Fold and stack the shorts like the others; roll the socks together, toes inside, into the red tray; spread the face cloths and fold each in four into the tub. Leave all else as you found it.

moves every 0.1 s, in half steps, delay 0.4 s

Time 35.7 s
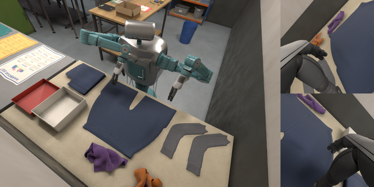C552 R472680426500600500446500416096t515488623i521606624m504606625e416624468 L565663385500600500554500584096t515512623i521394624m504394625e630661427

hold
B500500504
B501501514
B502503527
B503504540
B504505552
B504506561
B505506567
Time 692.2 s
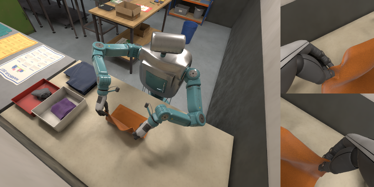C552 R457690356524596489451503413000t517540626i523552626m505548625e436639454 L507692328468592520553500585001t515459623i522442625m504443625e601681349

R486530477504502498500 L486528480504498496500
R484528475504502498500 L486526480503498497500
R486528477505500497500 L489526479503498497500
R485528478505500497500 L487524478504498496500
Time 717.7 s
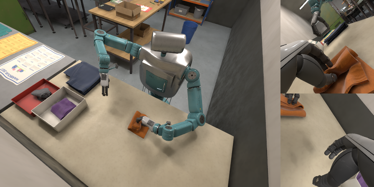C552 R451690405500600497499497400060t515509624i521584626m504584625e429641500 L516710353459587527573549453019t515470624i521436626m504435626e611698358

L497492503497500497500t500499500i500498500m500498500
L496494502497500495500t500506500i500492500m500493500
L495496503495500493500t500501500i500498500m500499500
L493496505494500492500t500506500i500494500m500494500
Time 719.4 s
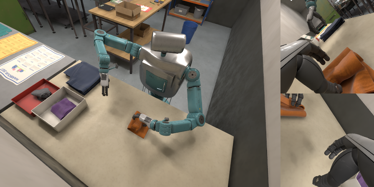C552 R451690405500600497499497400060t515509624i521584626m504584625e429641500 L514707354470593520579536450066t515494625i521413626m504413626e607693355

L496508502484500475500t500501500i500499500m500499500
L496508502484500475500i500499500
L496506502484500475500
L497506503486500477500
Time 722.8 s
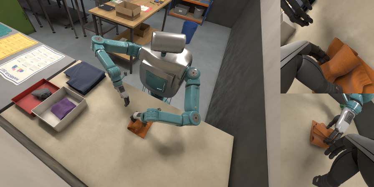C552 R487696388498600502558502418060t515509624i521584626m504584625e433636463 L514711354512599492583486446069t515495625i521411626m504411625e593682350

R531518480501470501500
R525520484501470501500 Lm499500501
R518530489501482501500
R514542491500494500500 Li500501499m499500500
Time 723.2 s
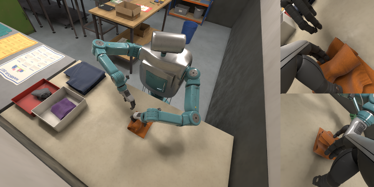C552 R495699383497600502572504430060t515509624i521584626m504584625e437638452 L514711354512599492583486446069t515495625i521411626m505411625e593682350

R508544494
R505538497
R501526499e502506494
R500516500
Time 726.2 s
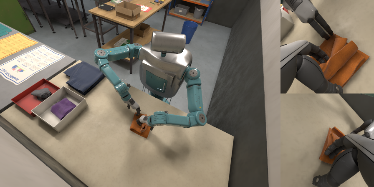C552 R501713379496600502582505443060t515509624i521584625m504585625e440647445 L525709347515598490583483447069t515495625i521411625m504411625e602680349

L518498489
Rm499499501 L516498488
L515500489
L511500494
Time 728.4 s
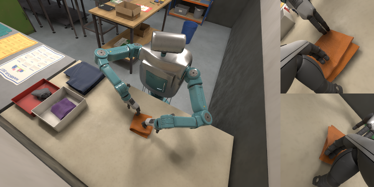C552 R501712379496600502582505443060t515509624i521584625m504584625e440646445 L533706341514599491584483448070t515496625i521411626m504411625e609678348

R489472506499514499500 L492488506502468507500t500502500i500498500m500498500
R484478509499518499500 L492492506500466506500t500503500i500498500m500498500
R480480514499520499500 L493494507500464506500
R477480517499518499500e489472533 L491496510502464504500t500502500i500498500m500498500
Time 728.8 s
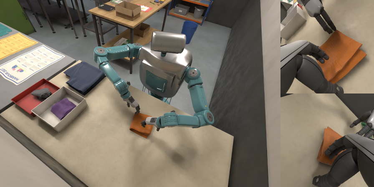C552 R500706379497600502579504439060t515509624i521585625m504584625e439643447 L532701342508600497593491465076t515499625i521407626m504407625e613678349

R471480520500518500500e487474539 L488496511500466503500
R467478522500518500500 L488496511500466503500t500502500i500498500m500498500
R466478523499518499500 L488496511499466504500t500501500
R466478523499518499500 L488496511499466504500t500502500i500498500m500498500
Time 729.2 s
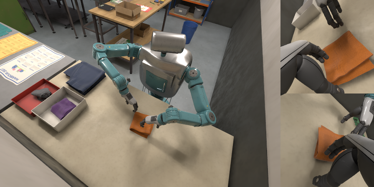C552 R497702382498600501571502430060t515509624i521585625m504584625e437640452 L530700344505600499599494487081t515501625i521406626m504406625e616678349

R463478523500520500500 L487498512499466504500
R463480523501520499500 L488498511502464504500m500498500
R464480522499518499500 L489498512502464504500t500501500i500499500
R466480523499518499500e493490544 L491500510500466503500e484498497
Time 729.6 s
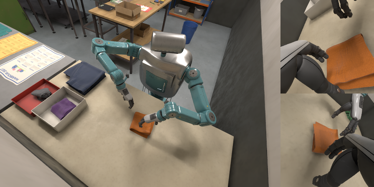C552 R489697387499600500560501420060t515509624i521585625m504584625e433636463 L527699347503600500599497516085t515503624i521403626m504403625e616679349

R460478524500522500500 L488502511499466501500e480498496
R458478524500522500500 L488502511500466500500t500501500m500499500
R455478527497522500500 L488504511500466500500
R451480528499522499500 L488506511500464500500i500499500
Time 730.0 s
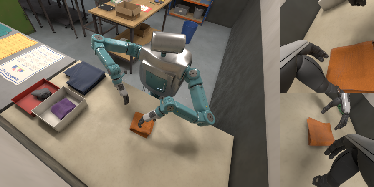C552 R482693391500600500549500413060t515509624i521585625m504584625e431635470 L525698349500600500593500538088t515505624i521402626m504402625e614679349

R451480528500522500500 L488506511500464500500
R453480525500522500500 L488506511499466499500m500499500
R458480524497522500500 L491508510499466499500
R459482522497522500500 L492508509500466500500t500501500e466494499
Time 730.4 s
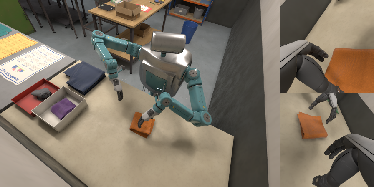C552 R472688397500600499533499405060t515509624i521585625m504584625e430634485 L522699351500600500578500563090t515506624i521401626m504401625e607680349

R466482520500522500500 L493508507500464500500e471482496
R471484517500522500500 L495510503499466501500e474478496
R467478519500518500500 L495522503500474500500e481482497
R462472522500516500500 L496532502500480500500e490488496
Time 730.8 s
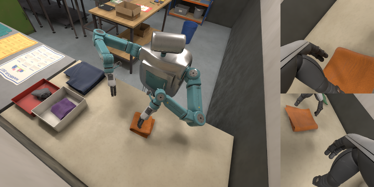C552 R464684402500600497519497402060t515509624i521585625m504584625e429636492 L520701353500600500562500578091t515506624i521400626m504400625e600681349

R471474517500512500500 L499530501500488500500e496494499
R486486509500508500500 L500524500500494500500e499496499
L500514500500496500500
L500506500
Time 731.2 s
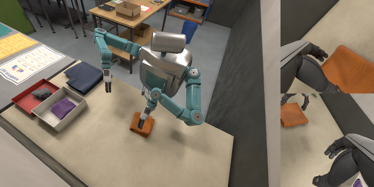C552 R456679406500600497504497400060t515509624i521585625m504584625e430637499 L519704354500600500543500590092t515507624i521400626m504400625e595677348

R500500500
hold
L500502500
L500510503
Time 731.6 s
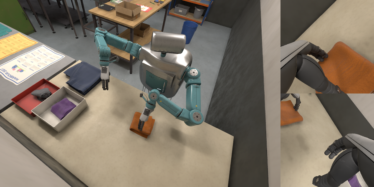C552 R453677408500600497499497400060t515509624i521585625m504584625e430638502 L519708354500600499538501592092t515507624i521400626m504400625e594676348

L502518504
L500516503501502499500
hold
L500500500500500500500
L500500500
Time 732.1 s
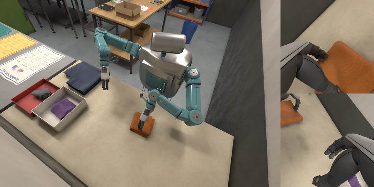C552 R453677408500600497499497400060t515509624i521585625m504584625e430638502 L519710354500600499539501592092t515507624i521400626m504400625e595678348

hold
hold
L500502500
L500506500500498500500
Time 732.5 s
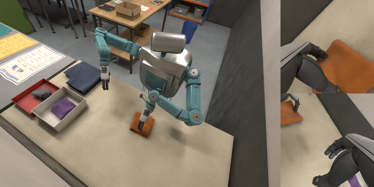C552 R453677408500600497499497400060t515509624i521585625m504584625e430638502 L519711355500600500539500592092t515507624i521400626m504400625e595678348

L500506500
L500506500
L500506500
L500506500t501497500i500502500m500503500
Lt501495501m500502500
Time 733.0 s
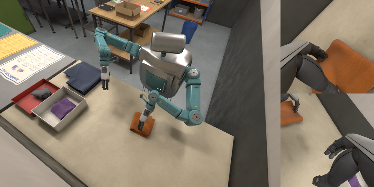C552 R453677408500600497499497400060t515509624i521585625m504584625e430638502 L519712354500600499538501592092t515507624i521400626m504400625e595678348

L500506500t501485503i500509502m500506501
Lt501476502i500516502m500509501
L501506501t501477501m500509500
L501508501t501482500i500512501
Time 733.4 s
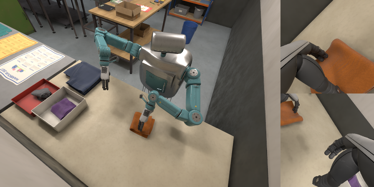C552 R453677408500600497499497400060t515509624i521585625m504584625e430638502 L519712354500600499538501592090t515506624i521401625m504401625e595679349

Lt501488498i500509499m500505499
Lt500494498m500504500
Lt500495498i500508499m500505500
Lt500492497i500514498m500512500
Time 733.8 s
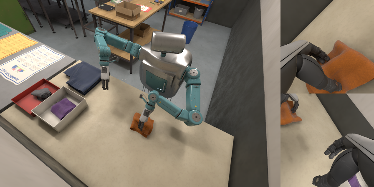C552 R453677408500600497499497400060t515509624i521585625m504584625e430638502 L519712355499600499538501592060t515486627i521412627m504409625e595679349

Lt500495498i500511498m500510499
Lt500501499i500505499m500505500
Lt500512501i500494500m500494501
Lt500517501i500489500m500490501
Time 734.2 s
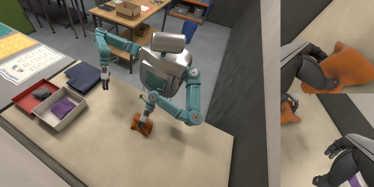C552 R453677408500600497499497400060t515509624i521585625m504584625e430638502 L519713354499600499538501592045t516478624i521419626m504416625e595679349

Lt500517501i500488501m500490501
Lt500512500i500490500m500491500
Lt500505500i501492500
Lt500501500m500496500
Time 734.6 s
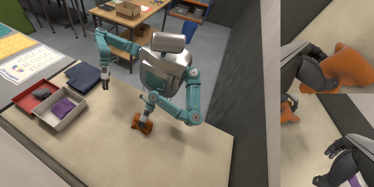C552 R453677408500600497499497400060t515509624i521585625m504584625e430638502 L519713355499600499538501592046t515482624i521421625m504420625e595679349

L501506499t500496500i500501500m500502501
Lt500494500i500503500m500502500
L500508500t500485500i500510500m500505500
L500508500t501477498i500516499m500509499
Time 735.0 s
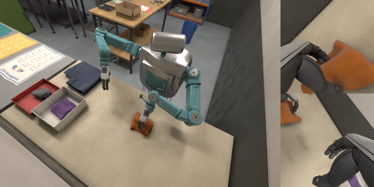C552 R453677408500600497499497400060t515509624i521585625m504584625e430638502 L519713355499600499538501592070t515496624i521411625m504410625e595679349

Lt501476497i500518499m500510499
Lt501485498m500509500
L501508501t500494498i500510499m500507500
Lt500502500i500505500m500502501
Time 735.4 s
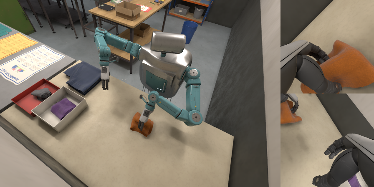C552 R453677408500600497499497400060t515509624i521585625m504584625e430638502 L519713354499600499538502592059t515487625i521414625m504413625e595679349

Lt499510501i500498500m500498501
Lt499515502i500494501m500495501
Lt499514501i500493500m500495501
Lt500510500i500493500m500495501
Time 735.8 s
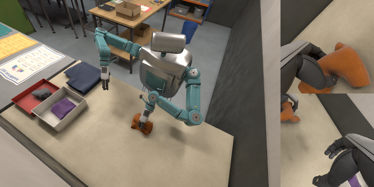C552 R453677408500600497499497400060t515509624i521585625m504584625e430638502 L519713354499600499538502592033t516472623i521425625m504423624e595679349

Lt500504500i500493500m500495501
Lt500501500
Lt500496501i500500501m500501501
Lt501489499i500506500m500503500
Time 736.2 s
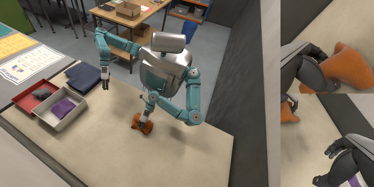C552 R453677408500600497499497400060t515509624i521585625m504584625e430638502 L519713355499600499538502592053t515488624i521421625m504420625e595679349

Lt501481498i500512499m500506499
Lt502475495i500517498m500508499
Li500516498m500509499
Lm500507500
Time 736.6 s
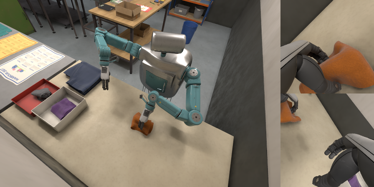C552 R453677408500600497499497400060t515509624i521585625m504584625e430638502 L519713355499600499538502592054t515488625i521419625m504418625e595679349

Lt500494499m500505500
Lt500496500i500508499
L501510501t500495499i500509498m500505499
Lt501486496i499514497m500507499
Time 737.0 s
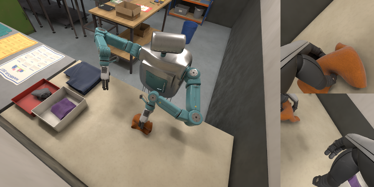C552 R453677408500600497499497400060t515509624i521585625m504584625e430638502 L519713354499600499538502592026t516469622i521428625m504427624e595679349

L503508503t501484495i499515496m500508498
Lt501484495
Lt501484495i500514497m500507499
hold
L501510501
Lt501483494i500515496m500507498
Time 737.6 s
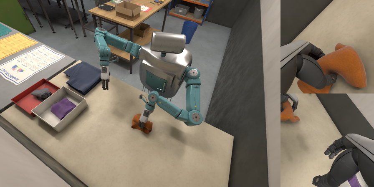C552 R453677408500600497499497400060t515509624i521585625m504584625e430638502 L519713354499600499538502592022t516468622i521432624m504431624e595679349

Lm500507498
L503508503t501482494
hold
Lm500507498
L501510501i499515496
hold
hold
Lt501482494m500507498
hold
L503508503
Lt501481494
hold
Lm500508498
Li500516495
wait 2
L501506501t501481493
L501502501
L501494501
L501486501
L500478500
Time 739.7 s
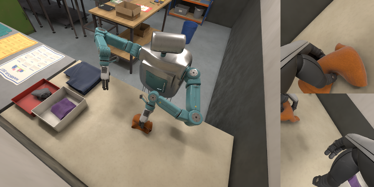C552 R453677408500600497499497400060t515509624i521585625m504584625e430638502 L519713354499600499538502592019t517468623i521434625m504433625e595679349

L499472499e498472493
L498470496m500507498e501458490
L497470495e501452490
L495470493e499456492
